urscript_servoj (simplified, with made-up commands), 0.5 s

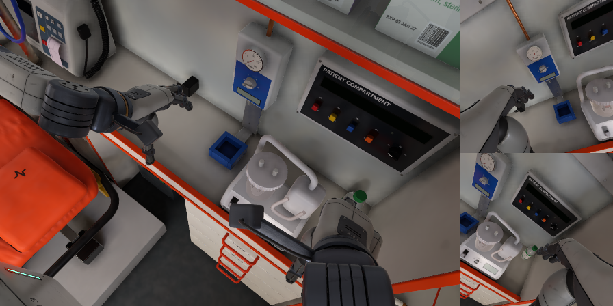R joints 133 72 -87 107 -86 98 -144, 393 -284 421, 0 0 -100, 100 0 0, 96, tips 15 -12 123, 21 106 124, 4 106 125, -13 107 122, -28 104 102. L joints 120 33 -86 117 -102 91 -83, 430 35 364, 13 -16 -98, -98 -18 -10, 96, tips 15 21 118, 21 -112 121, 4 -114 121, -13 -113 118, -29 -110 99. Torso joints 562. Camera 218 -222 858, 43 24 -87, 59 -80 7
right: servoj([2.3150, 1.2488, -1.5102, 1.8746, -1.4939, 1.7082, -2.5097])
right: rq_move(0)
right: set_thumb([0.015, -0.012, 0.123])
right: set_index([0.021, 0.106, 0.124])
right: set_middle([0.004, 0.106, 0.125])
right: set_ring([-0.013, 0.107, 0.122])
right: set_little([-0.028, 0.104, 0.102])
left: servoj([2.0863, 0.5819, -1.4945, 2.0341, -1.7831, 1.5892, -1.4548])
left: rq_move(0)
left: set_thumb([0.015, 0.021, 0.118])
left: set_index([0.021, -0.112, 0.121])
left: set_middle([0.004, -0.114, 0.121])
left: set_ring([-0.013, -0.113, 0.118])
left: set_little([-0.029, -0.110, 0.099])
set_torso([0.562])

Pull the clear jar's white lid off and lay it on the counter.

left: servoj([1.9580, 0.4418, -1.6013, 2.0832, -2.1145, 1.5753, -0.9279])
left: set_thumb([0.015, 0.018, 0.120])
left: set_index([0.021, -0.111, 0.121])
left: set_middle([0.004, -0.111, 0.123])
left: set_ring([-0.013, -0.112, 0.119])
left: set_little([-0.029, -0.109, 0.099])
